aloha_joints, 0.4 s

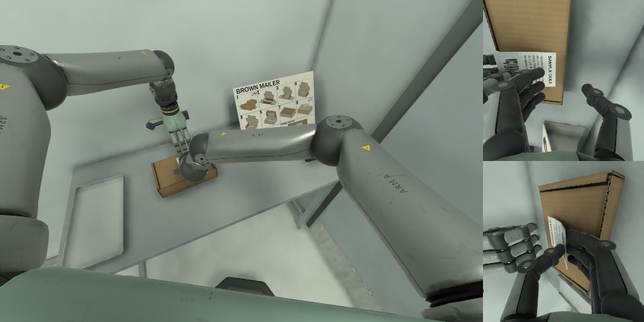R joints 82 -10 -104 83 -48 -42 -45, 539 261 104, 57 39 -72, -59 -42 -69, 0, tips 0 -5 143, 23 13 147, 0 7 145, -23 13 147. L joints 103 32 -123 66 -71 24 -23, 631 314 121, -6 -3 -100, 84 54 -7, 60, tips 0 39 145, 23 -38 147, 0 -38 146, -23 -38 146. Torso joints 744. Base. Camera 131 11 665, 62 7 -78, 12 -99 0
[1.792, 0.551, -2.154, 1.155, -1.245, 0.417, -0.396, 0.48, 0.000, 0.039, 0.145, 0.023, -0.038, 0.147, 0.000, -0.038, 0.146, -0.023, -0.038, 0.146, 1.437, -0.178, -1.808, 1.446, -0.835, -0.730, -0.779, 0.00, 0.000, -0.005, 0.143, 0.023, 0.013, 0.147, 0.000, 0.007, 0.145, -0.023, 0.013, 0.147, 0.744, 0.000, 0.000, 0.000]

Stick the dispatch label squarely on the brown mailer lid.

[1.710, 0.496, -2.192, 0.989, -1.249, 0.539, -0.492, 0.48, 0.000, 0.040, 0.145, 0.023, -0.038, 0.147, 0.000, -0.038, 0.146, -0.023, -0.038, 0.146, 1.436, -0.181, -1.809, 1.446, -0.835, -0.732, -0.779, 0.00, 0.000, 0.006, 0.136, 0.023, 0.013, 0.147, 0.000, -0.009, 0.137, -0.023, 0.013, 0.147, 0.744, 0.000, 0.000, 0.000]
